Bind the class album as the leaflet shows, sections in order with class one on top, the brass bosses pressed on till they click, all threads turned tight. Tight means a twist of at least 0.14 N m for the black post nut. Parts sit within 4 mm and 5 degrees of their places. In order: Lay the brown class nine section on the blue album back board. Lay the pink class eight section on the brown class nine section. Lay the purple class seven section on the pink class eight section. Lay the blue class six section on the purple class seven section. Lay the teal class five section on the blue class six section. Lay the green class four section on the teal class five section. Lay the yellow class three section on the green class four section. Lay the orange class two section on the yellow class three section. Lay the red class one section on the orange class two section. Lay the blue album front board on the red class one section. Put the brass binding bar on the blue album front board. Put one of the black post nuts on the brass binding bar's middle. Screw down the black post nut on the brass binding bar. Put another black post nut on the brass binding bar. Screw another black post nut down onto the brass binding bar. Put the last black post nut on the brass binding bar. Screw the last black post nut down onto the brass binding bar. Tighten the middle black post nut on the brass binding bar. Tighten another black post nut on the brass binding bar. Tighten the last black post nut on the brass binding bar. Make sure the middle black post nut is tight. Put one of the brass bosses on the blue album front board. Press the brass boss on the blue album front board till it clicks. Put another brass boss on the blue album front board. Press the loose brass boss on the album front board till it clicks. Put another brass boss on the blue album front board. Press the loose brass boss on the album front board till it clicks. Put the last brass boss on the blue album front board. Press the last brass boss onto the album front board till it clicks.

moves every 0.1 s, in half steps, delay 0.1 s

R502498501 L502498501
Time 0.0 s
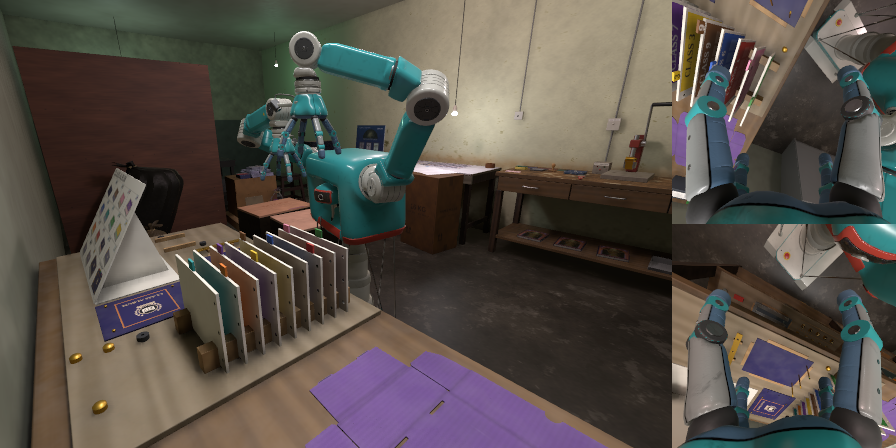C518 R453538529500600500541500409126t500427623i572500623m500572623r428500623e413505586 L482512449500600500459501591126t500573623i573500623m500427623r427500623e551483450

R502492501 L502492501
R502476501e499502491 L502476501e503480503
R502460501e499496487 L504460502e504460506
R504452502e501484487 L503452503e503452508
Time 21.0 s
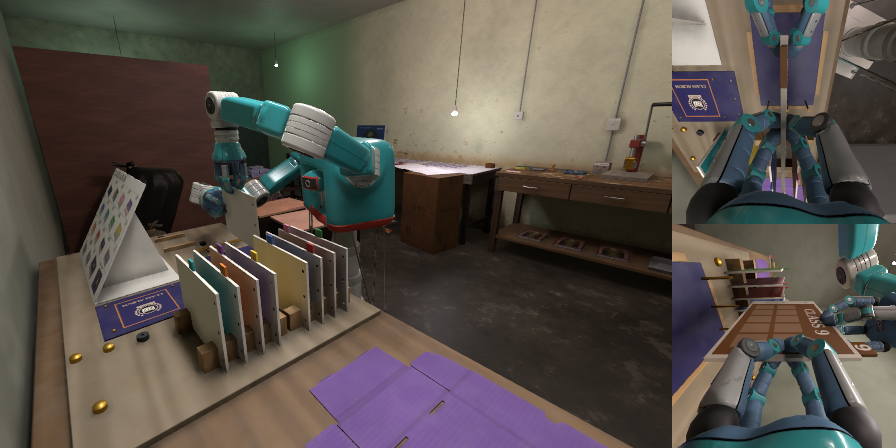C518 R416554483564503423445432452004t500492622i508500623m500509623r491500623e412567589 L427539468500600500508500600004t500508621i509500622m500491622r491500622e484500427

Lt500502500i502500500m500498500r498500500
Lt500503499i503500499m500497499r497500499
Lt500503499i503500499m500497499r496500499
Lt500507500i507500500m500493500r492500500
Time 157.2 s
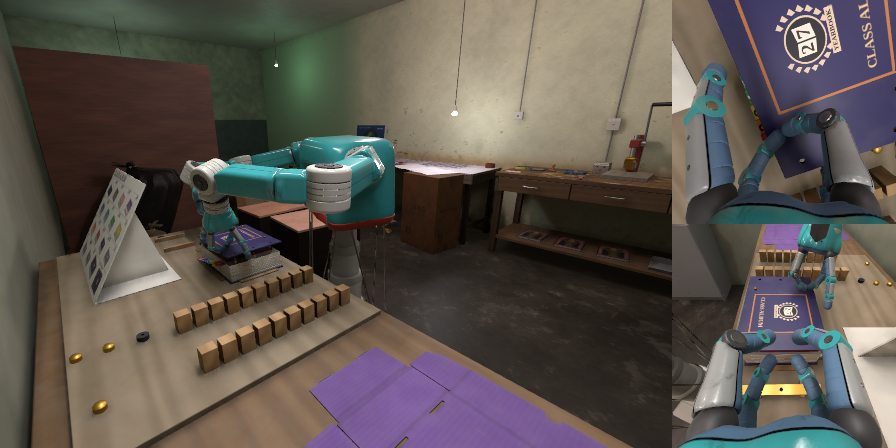C518 R401559502557543430425562477029t500479623i520500623m500521623r479500623e396541608 L422577454495596528540476589000t500506612i576500622m500492611r424500622e494528418

L503508499
L502508501
L502508501
L502508501t500483477m500517488
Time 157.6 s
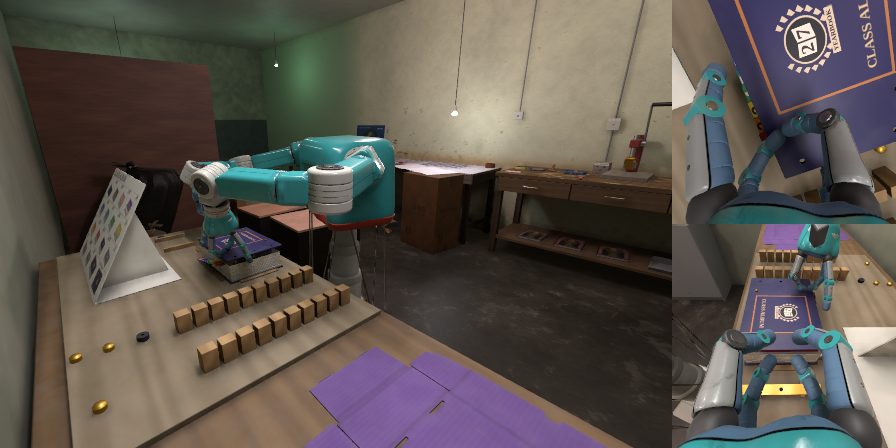C518 R401559502557543430425562477029t500479623i520500623m500521623r479500623e396541608 L422579454495596528540476589000t500506612i576500622m500492611r424500622e495529418

hold
hold
hold
L502498501
L502490501
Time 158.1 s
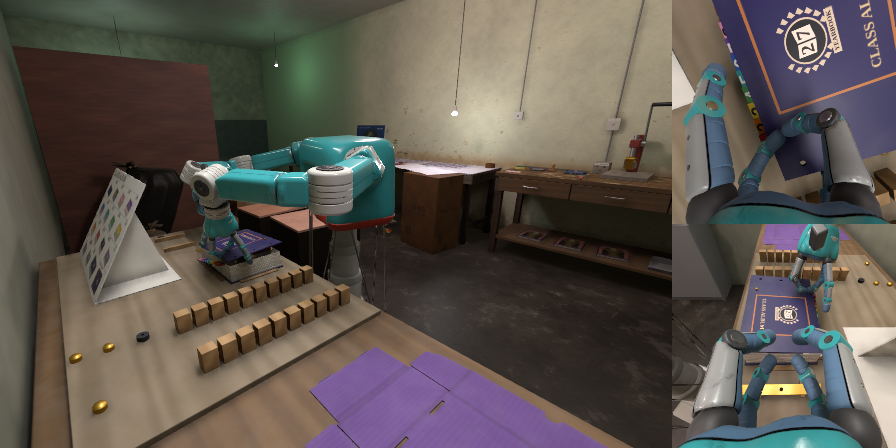C518 R401559502557543430425562477029t500479623i520500623m500521623r479500623e396541608 L422580454495596528540476589000t500506611i576500622m500492611r424500621e495529418

L502484501
L502478501
hold
L502492501
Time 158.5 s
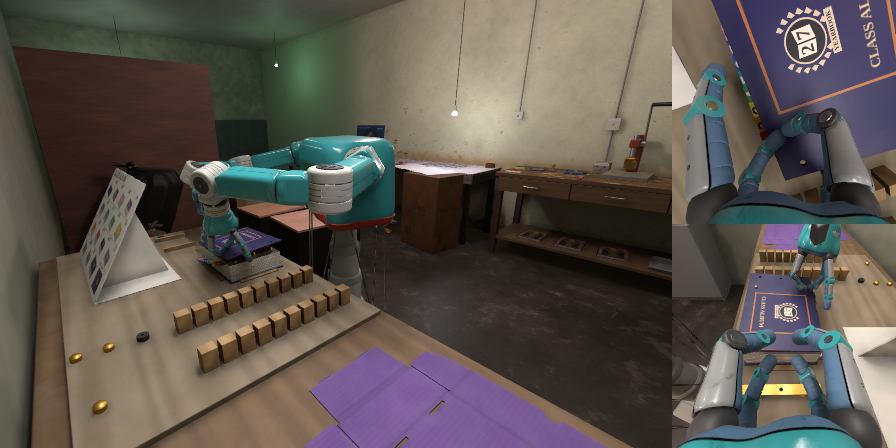C518 R401559502557543430425562477029t500479623i520500623m500521623r479500623e396541608 L422578454495596528540476589000t500506611i576500622m500492611r424500621e494528418

hold
hold
L500494504
L496492509
L490492515
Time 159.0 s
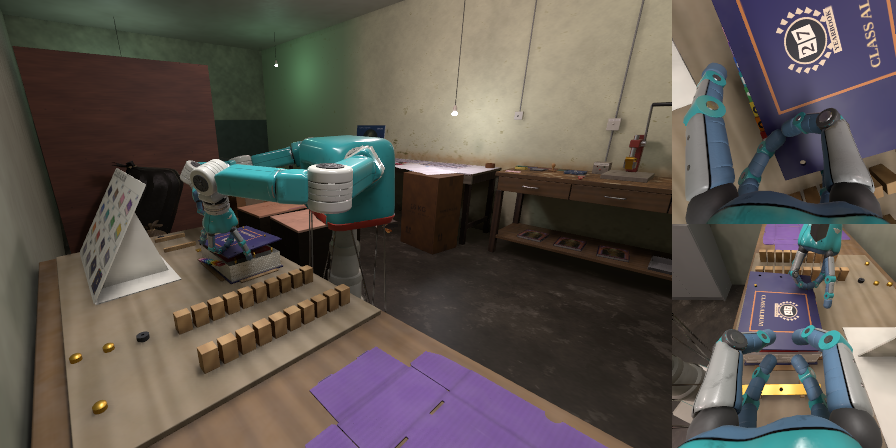C518 R401559502557543430425562477029t500479623i520500623m500521623r479500623e396541608 L422577454495596528540476589000t500506611i576500622m500492611r424500621e494528418

L485494520
L482498523
L479498526
L478496528
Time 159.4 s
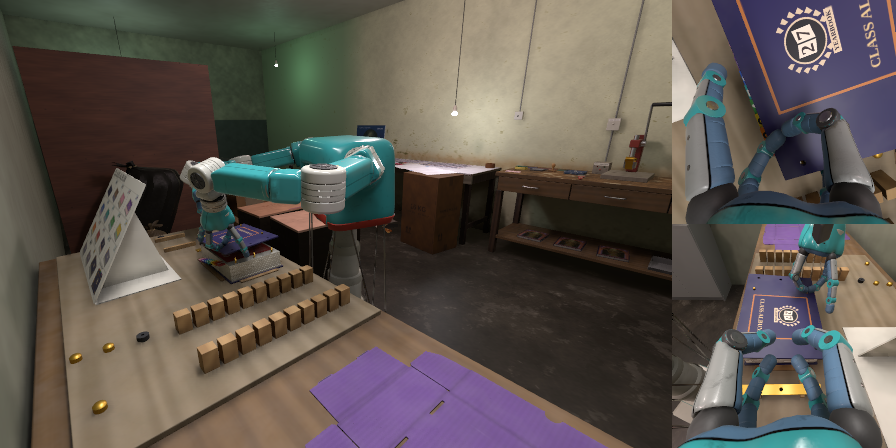C518 R401559502557543430425562477029t500479623i520500623m500521623r479500623e395541608 L419576458495596528540476589000t500506611i576500622m500492611r424500621e490528419

L481492525
L490494515
L498496506
hold
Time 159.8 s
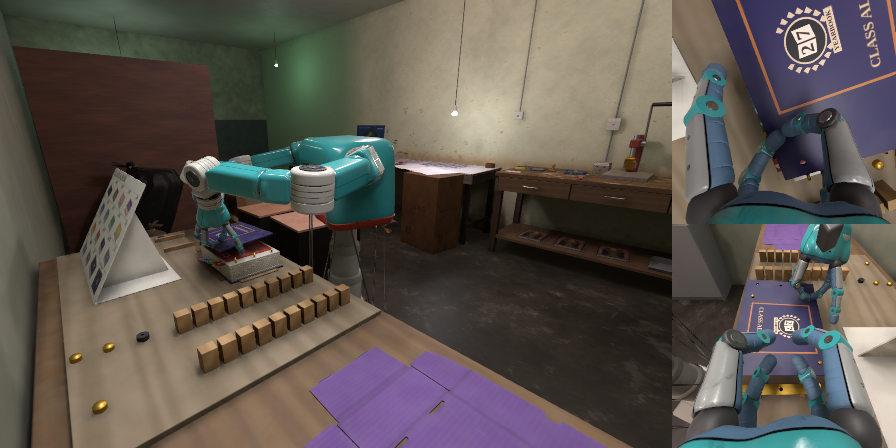C518 R401559502557543430425562477029t500479623i520500623m500521623r479500623e395541608 L415576463495596528540476589000t500506611i576500622m500492611r424500621e485529421

hold
L513498488502498512500
L524500477501498520500
L526500474500500515500
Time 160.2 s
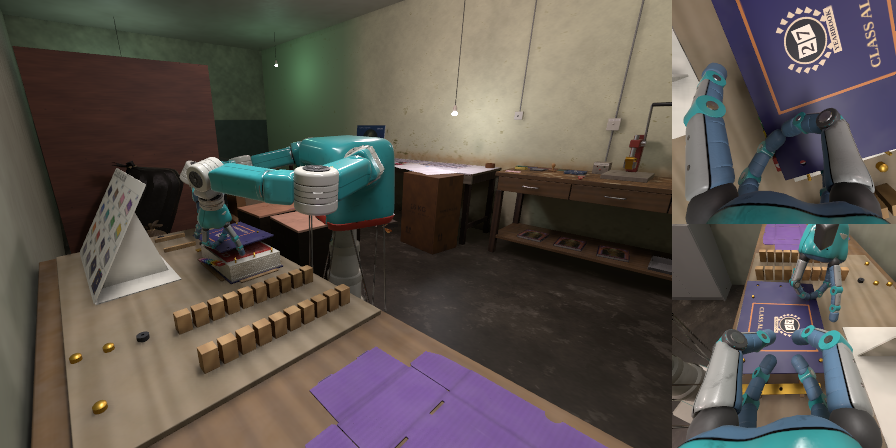C518 R400559502557543430425562477029t500479623i520500623m500521623r479500623e396541608 L415576462492595529540477589000t500506611i576500622m500492611r424500622e487529420

L518498482
L515498484
L515496484
L518498483
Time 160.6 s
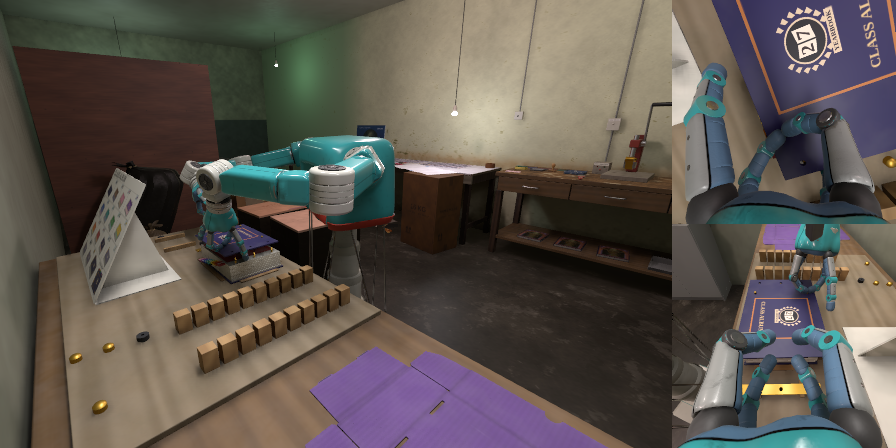C518 R401559502557543430425562477029t500479623i520500623m500521623r479500623e396541608 L420577457486595528542480589000t500506611i576500622m500492611r424500621e495529417

L517500485
L510504491
L503504497
L502506501
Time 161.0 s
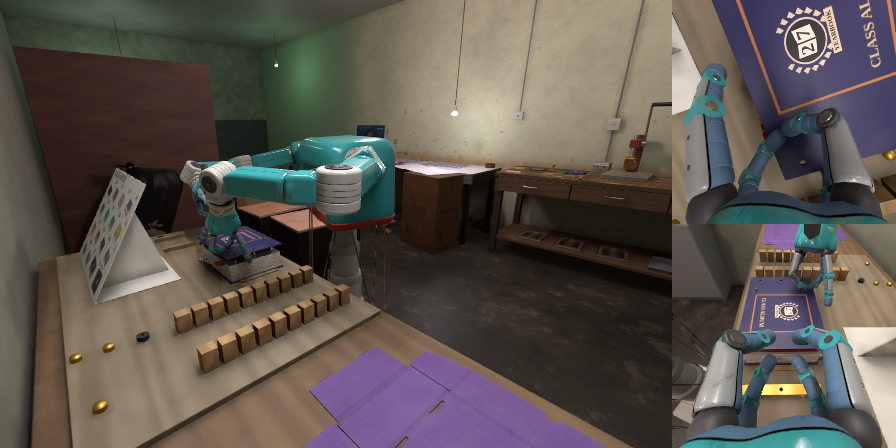C518 R401559502557543430425562477029t500479623i520500623m500521623r479500623e396541608 L422578454486595529542480589000t500506611i576500622m500492611r424500621e499528416

L502508501
L502510501
L502508501
hold
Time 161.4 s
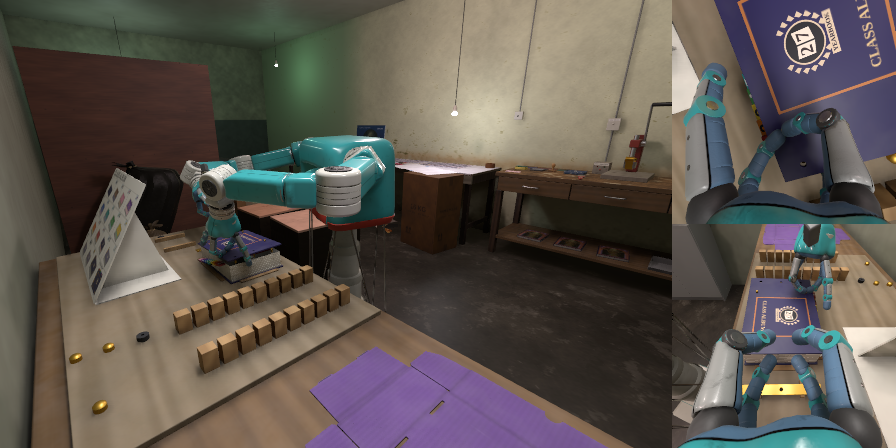C518 R401559502557543430425562477029t500479623i520500623m500521623r479500623e396541608 L422580454486595528542480589000t500506611i576500622m500492612r424500621e499529416

hold
hold
L502492501
L502484501
L502478501
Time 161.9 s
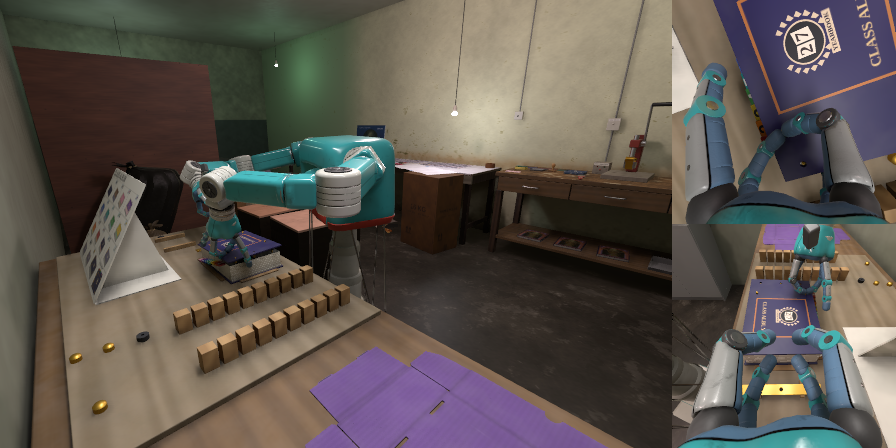C518 R401559502557543430425562477029t500479623i520500623m500521623r479500623e396541608 L422580454486595529541480589000t500506611i576500622m500492612r424500621e499530416

L502480501
L502486501
hold
L502496501
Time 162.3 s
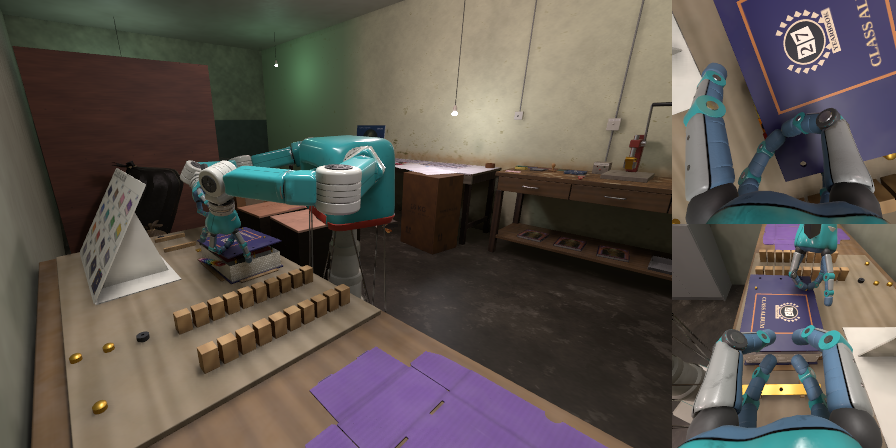C518 R401559502557543430425562477029t500479623i520500623m500521623r479500623e396541608 L422577454486595529541480589000t500506611i576500622m500492612r424500621e499528416

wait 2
L498494504
L496492509
L490492513e488496504
L486494518e478496506
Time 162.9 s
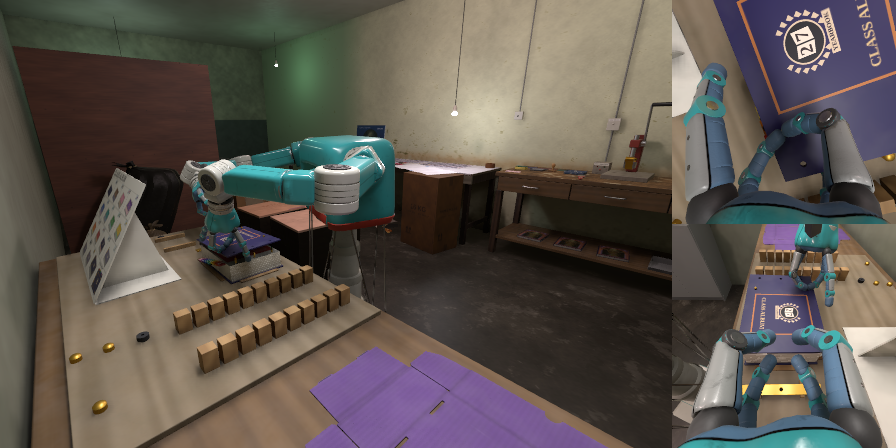C518 R401559502557543430425562477029t500479623i520500623m500521623r479500623e396541608 L421577455486595529541480589000t500506611i576500622m500492612r424500621e498528417

L481496525
L478500528
L479496526
L483494526
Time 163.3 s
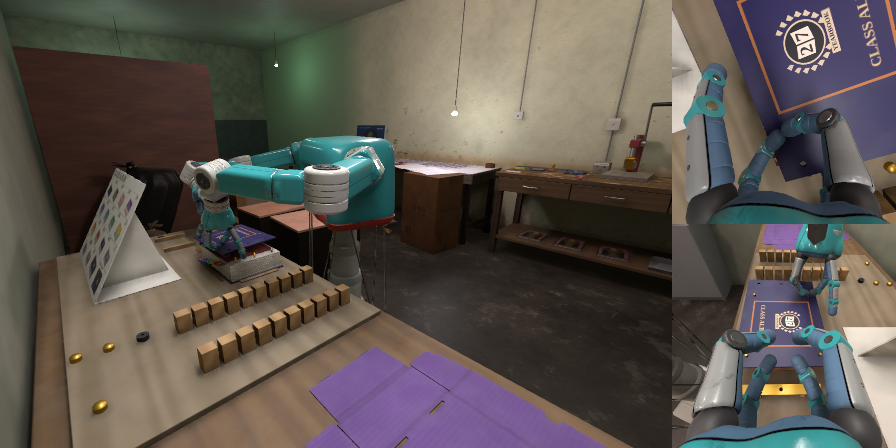C518 R401559502557543430425562477029t500479623i520500623m500521623r479500623e395541608 L417577460486595529541480589000t500506611i576500622m500492612r424500621e493528418

L490492515
hold
hold
Lm500518487
L504496500502500501500
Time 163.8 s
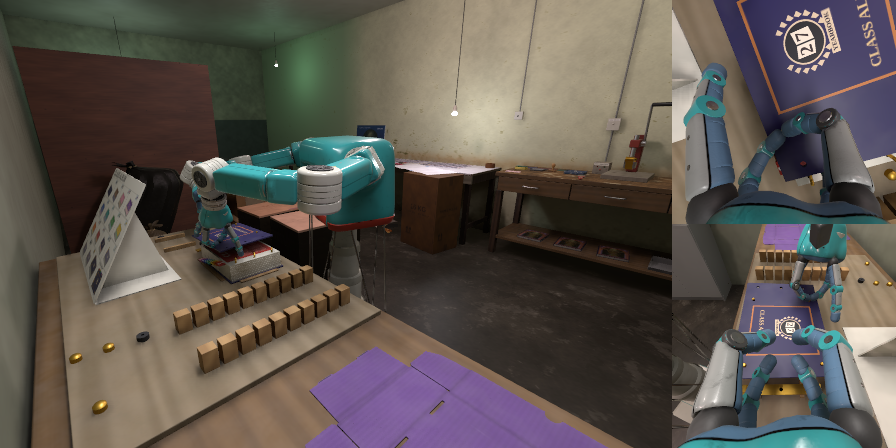C518 R401559502557543430425562477029t500479623i520500623m500521623r479500623e395541608 L415576462486595528541480589000t500506611i576500622m500492612r424500621e489529420

L512498492504500506500
L520498482504500510500
L525498476503500510500
L525500476
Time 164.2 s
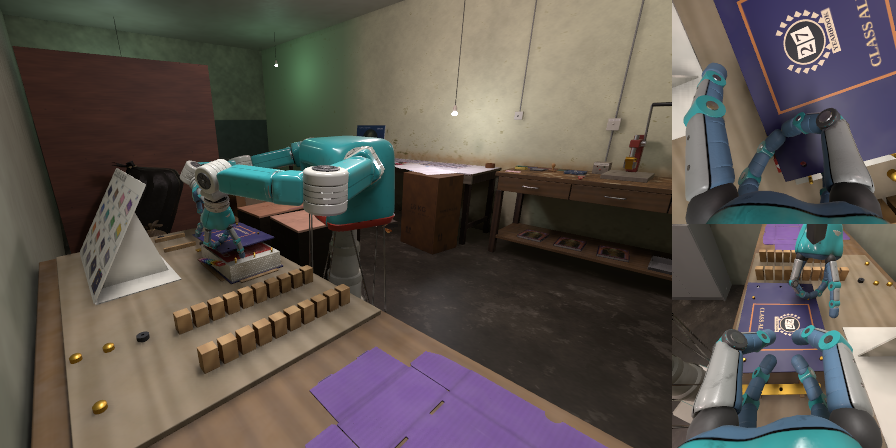C518 R401559502557543430425562477029t500479623i520500623m500521623r479500623e395541608 L416576461482594530542480588000t500506611i576500622m500492612r424500622e493529418

L522504477
L522506477
L518508482
L513508488
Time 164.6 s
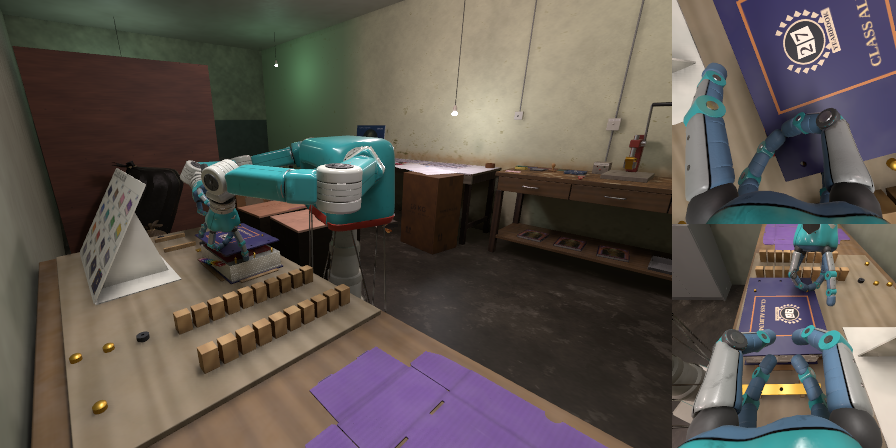C518 R401559502557543430425562477029t500479623i520500623m500521623r479500623e395541608 L421576456481593530542480588000t500506611i576500622m500492612r425500622e500528416

L507506494
L503502499
hold
hold
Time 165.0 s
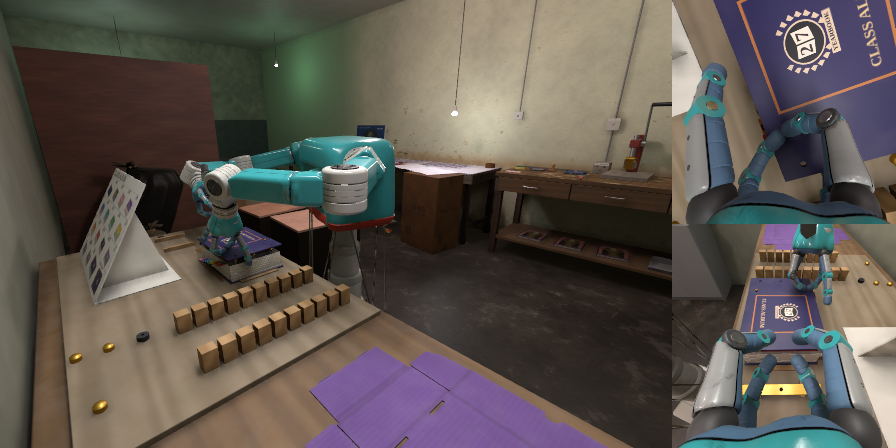C518 R401559502557543430425562477029t500479623i520500623m500521623r479500623e395541608 L422578454480593530543480588000t500506611i576500622m500492612r424500621e502528415

hold
L501498503500502500500
L501500503
L501500503
L502502501
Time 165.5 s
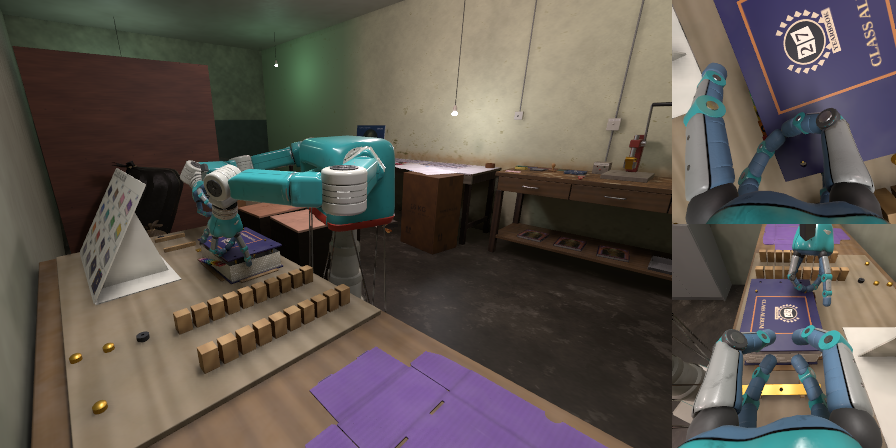C518 R401559502557543430425562477029t500479623i520500623m500521623r479500623e395541608 L422579454481593530543480588000t500506611i576500622m500492612r424500621e502529416

hold
hold
L502498501
hold
hold
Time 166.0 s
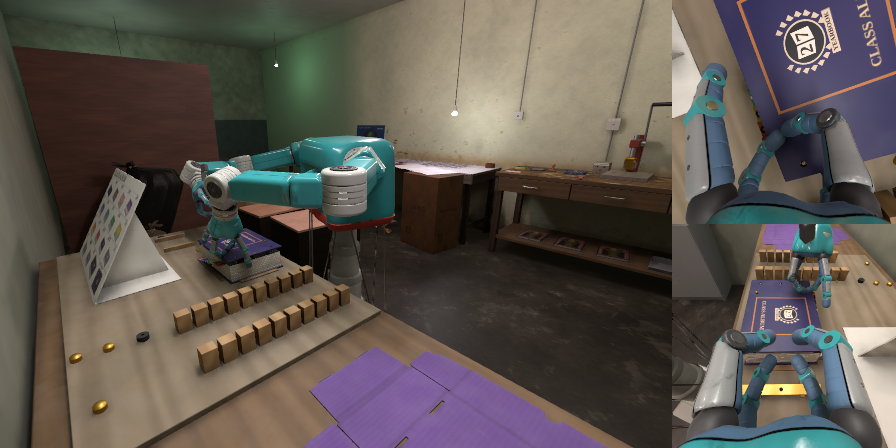C518 R401559502557543430425562477029t500479623i520500623m500521623r479500623e395541608 L422580454481593530543480588000t500506611i576500622m500492612r424500621e502529416

hold
L504498502
L504500502t500483479m500518486
L502504501
L502504501
L502504501
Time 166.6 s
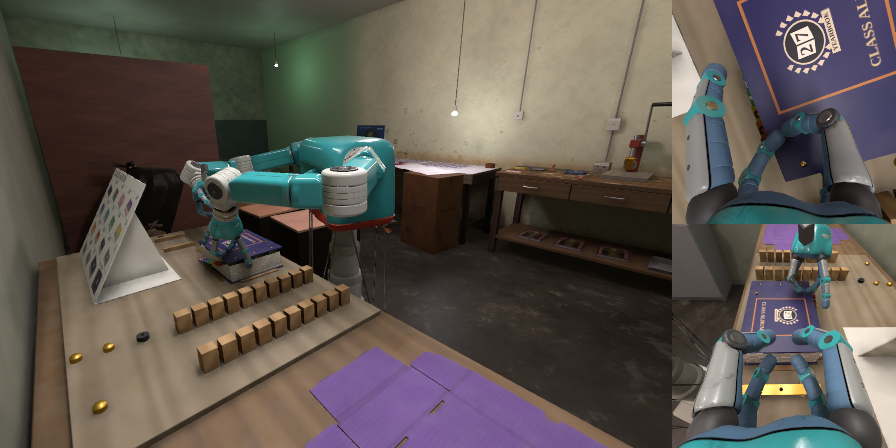C518 R401559502557543430425562477029t500479623i520500623m500521623r479500623e395541608 L422581454481593530543480588000t500506611i576500622m500492612r424500621e502529416

L502504501
L502502501
L502500501
hold
